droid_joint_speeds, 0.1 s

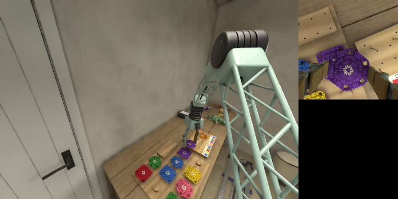R joints 12 38 105 1 38 -28, 764 -147 127, -1 1 -100, 27 -96 -2, 97. Torso joints 125. Base. Camera 73 210 776, 94 0 -34, 0 -100 0

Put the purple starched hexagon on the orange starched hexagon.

[0.17, 0.21, -0.51, 0.01, 0.30, -0.18, 0.48, 0.000, 0.000, 0.000, 0.00]
